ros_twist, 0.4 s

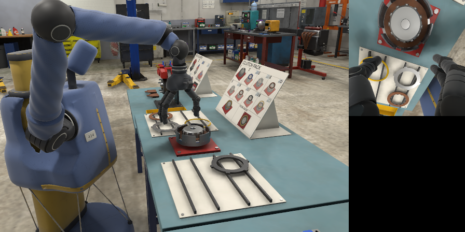R 607 -60 944, 1 -1 -100, -70 -71 0, 129, tips 0 -76 176, 15 75 178, -15 75 178. Base. Camera 960 -1171 1340, -31 90 -32, 95 32 -3

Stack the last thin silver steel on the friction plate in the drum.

twist: {linear: {x: -0.164, y: 0.141, z: -0.078}, angular: {x: -0.02, y: 0.00, z: 0.27}}
gripper: {position: 0.130}
thumb: {thumb_x: 0.000, thumb_y: 0.000, thumb_z: 0.000}
index: {index_x: 0.000, index_y: 0.000, index_z: 0.000}
middle: {middle_x: 0.000, middle_y: 0.000, middle_z: 0.000}
cmd_vel: {linear: {x: 0.000, y: 0.000}, angular: {z: 0.000}}
